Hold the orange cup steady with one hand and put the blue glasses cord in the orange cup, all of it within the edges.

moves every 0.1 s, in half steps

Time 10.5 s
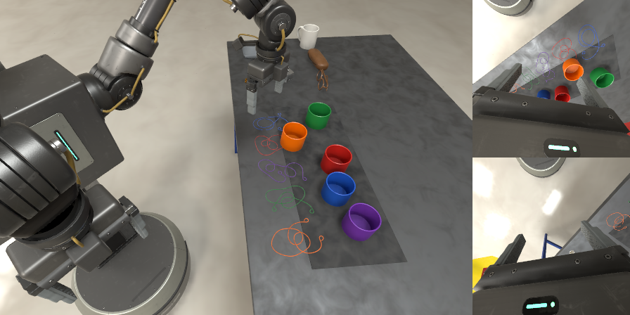C551 R453599282500600500566500575110e385521272 L520612393500600500566500575110e476535438

hold
L504504502500504500500
L512512504500508500500
L524526510500518500500
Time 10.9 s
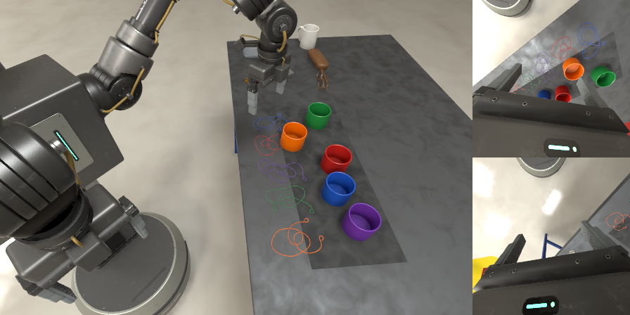C551 R453599282500600500566500575110e385521272 L522614394500600500569500573110e477535438

L537540515500528500500
R500500500 L547550518500536500500
L551554520500538500500
L551554520500540500500
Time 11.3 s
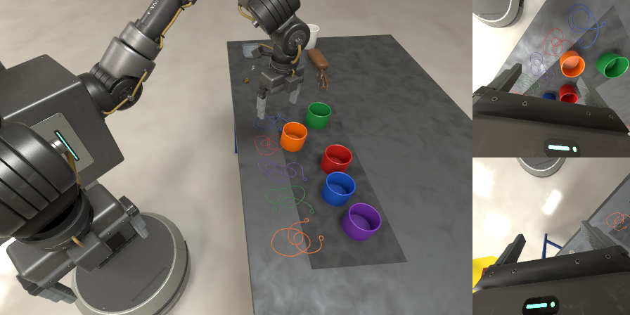C551 R453599282500600500566500575110e385521272 L531624398499600500584501554110e483539437

L551554520501540498500
L551554518499540497500
L551554520499540497500
L551554520500540500500
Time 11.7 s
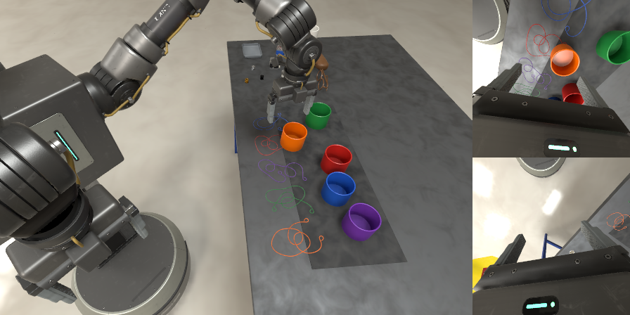C551 R453599282500600500566500575110e385521272 L541635402500600500596500528110e489545434

L549552519500538500500
L542544515501532498500
L528530511501522498500
L515516506501512498500
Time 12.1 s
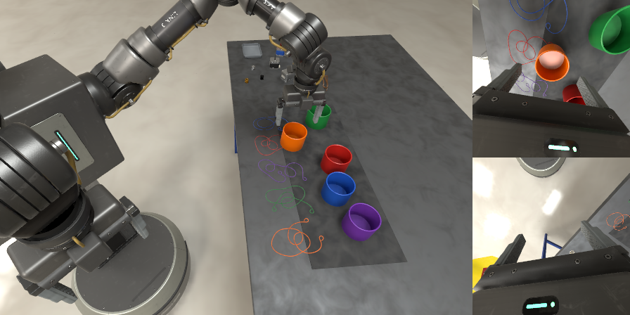C551 R453599282500600500566500575110e385521272 L549643405499600500600501508110e495549430

hold
hold
hold
hold
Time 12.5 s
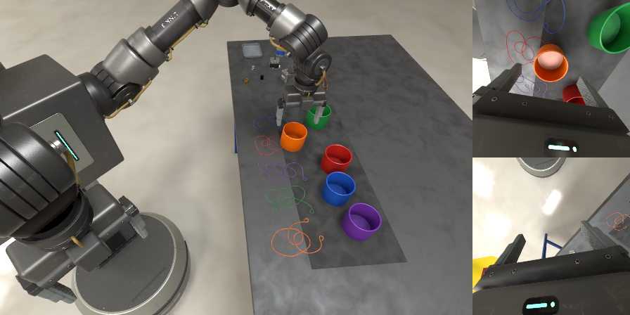C551 R453599282500600500566500575110e385521272 L549643405500600500600500507110e495550430

L500514500
L500532500
L498552499
L499560497497502501500
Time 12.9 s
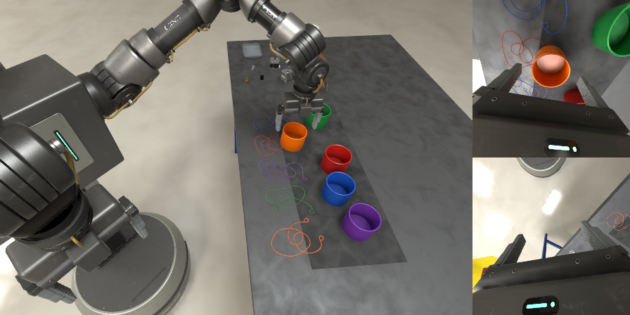C551 R453599282500600500566500575110e385521272 L549651405500600500600500507110e497553430

L499556497
L498542499
L498524499
hold
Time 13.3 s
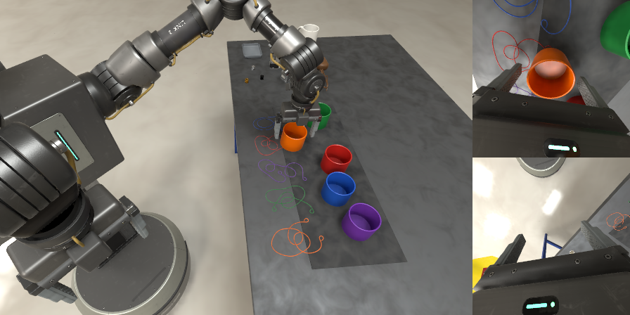C551 R453599282500600500566500575110e385521272 L549658404500600499600500507110e500558431

hold
L498498499500500500463
hold
hold
hold
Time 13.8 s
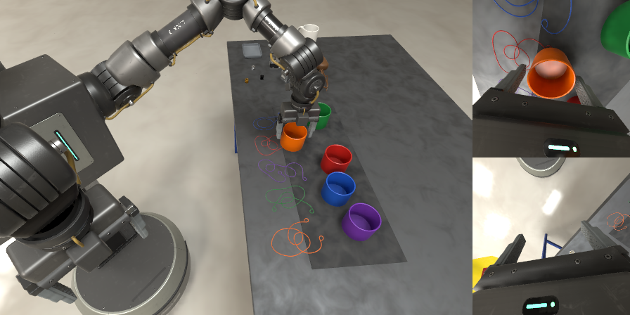C551 R453599282500600500566500575110e385521272 L549658404500600499600500507088e500558431

hold
L500500500
hold
L500500500500500500492
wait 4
R503504506504504500500 L500486500501502498500
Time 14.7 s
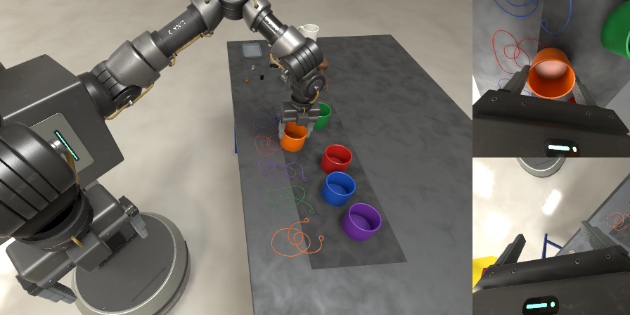C551 R453599282500600500566500575110e385521272 L549658404500600499600500506080e500558431

R509512514509508500500 L500470500501506498500
R517522527516516499500 L498444499500510500500
R523530537521522500500 L498428499500514500500
R527534544525524500500 L499432497500512500500
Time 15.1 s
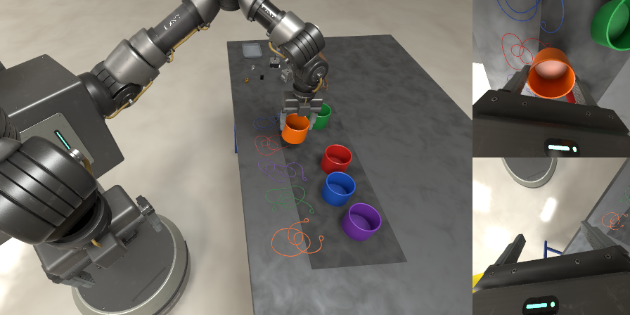C551 R457604289500599512574492566110e389526267 L549647404501600499600499499080e496553431

R527532544525524500500 L498454499502510501500
R521526534521520500500 L500478500
R516516522514512499500
R508508511507506499500
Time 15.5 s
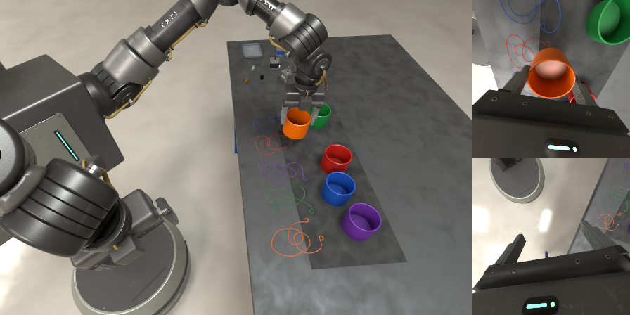C551 R461608295502597524582484556110e394533259 L549643404500600500600500496080e495549429

R502502505503502499500
hold
hold
hold
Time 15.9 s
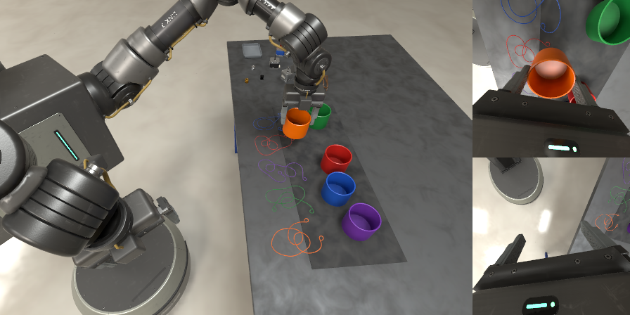C551 R461608295503597524582484555110e394534258 L549643404500600500600500496080e495549429

R503506506504504500500 L489498487500506500500
R509512516509510500500 L477498472500514500500
R519522528516518499500 L458496446500524500500
R527530539523524499500 L444496427500534500500
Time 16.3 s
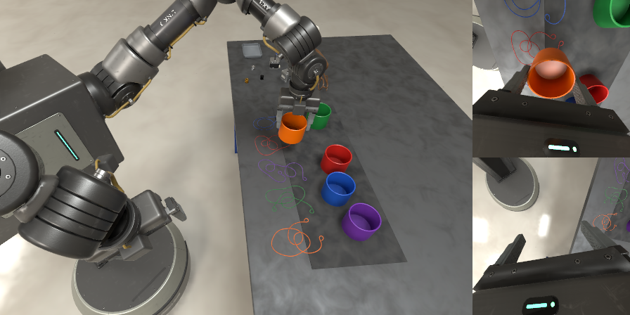C551 R463612299505595531586480546110e396537255 L543643397500600500599500484080e494548429

R532538546530526500500 L431496416500540500500
R535538550532528499500 L429496412500542500500
R535538550530530498500 L429496412497540501500
R536536551530530498500 L427496411499540502500
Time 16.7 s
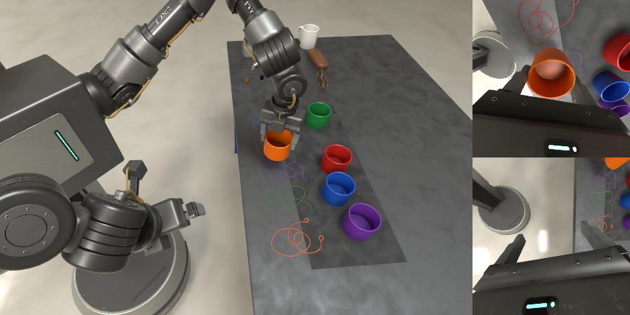C551 R470619309513586549593472523110e402551246 L529642379500600500590499457080e493543423

R535536550530530498500 L429498417499540502500e505492464
R536536548530530498500 L434502420499542502500e515506467
R536538548530530498500 L443520429499540502500e526520468
R537536549530528498500 L454542442500536500500e534532466
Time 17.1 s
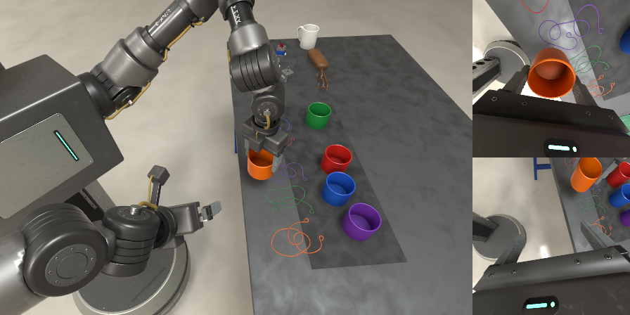C551 R477627319525575561595470498110e406567241 L517645364500600500574500433080e496543416

R538536547530528500500 L471564464498528499500e540548476
R538536547530530500500 L487574486497520501500e537552481
R537536549530530498500 L498560499499510502500e528538490
R536536548530530498500 L499540502
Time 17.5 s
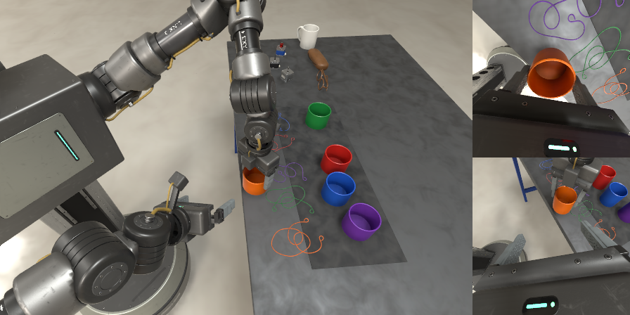C551 R485634329538561569592473472110e411584239 L515658361499600500566500425080e503552411

R535536546530528498500 L500516500
R536536544530528498500
R537536545530530498500
R537536545530530500500
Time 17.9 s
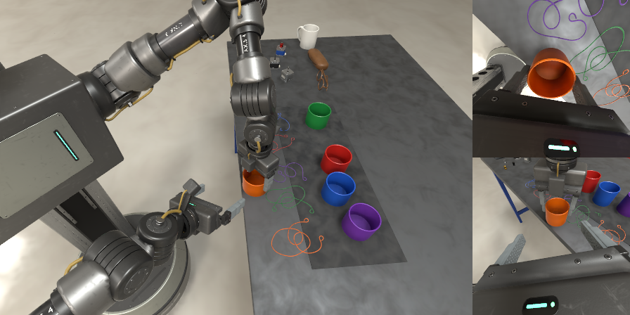C551 R492641338553546571584481450110e414602241 L515659361500600500566500425080e504553411

R537536545530530500500
R536536544529530497500
R534534543529530497500
R533534540528528499500
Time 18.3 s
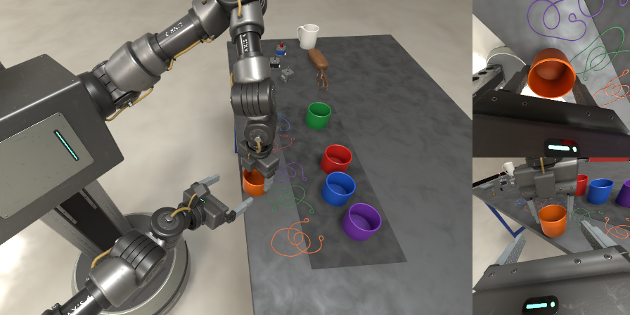C551 R500648347567532567572494431110e416620248 L515659361500600500566500425080e504553411

R527526530521522500500
R517518520514514499500
R509508509
hold
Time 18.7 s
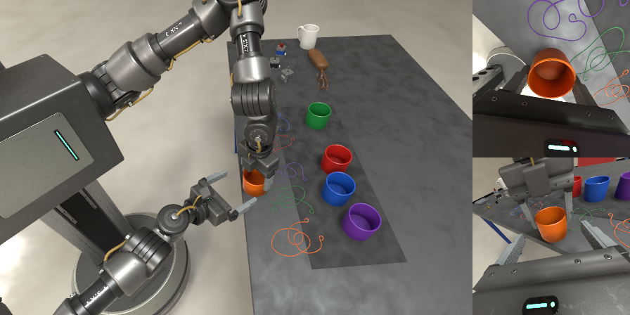C551 R503652350573526564566500425110e416631254 L515659361500600500566500425080e504553411

hold
R498500499500502500500
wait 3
L498502499
L500504500500500500524
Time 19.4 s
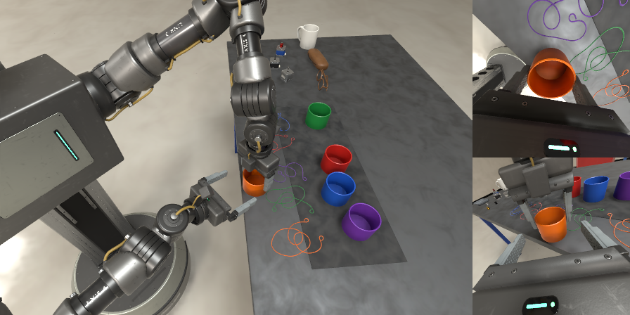C551 R503652350573526563565500424110e416631254 L515659361500600500566500425080e504553411

L500504500
hold
hold
hold
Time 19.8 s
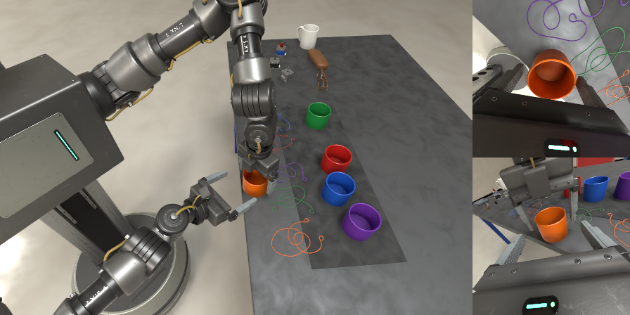C551 R503652350573526563565500424110e416631254 L515660361500600500566500425104e504553410

hold
L498498499
L498486499
L499466502
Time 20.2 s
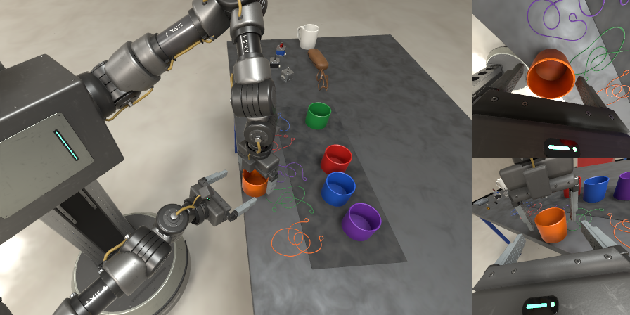C551 R503652350573526563565500424110e416631254 L515659361500600500566500425104e504553410

L503438506
L509422518
L525440547500502500500
L542472579
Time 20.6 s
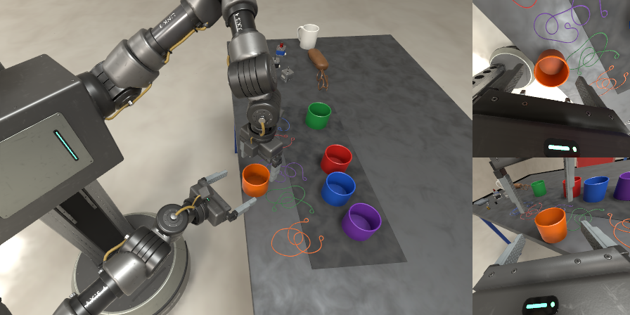C551 R503651350573526563565500424110e416631254 L517646365500600500565500424104e498547417

L555494597500502500500
L558500601500502500460
L554502599501502498460
L553500596501502498460
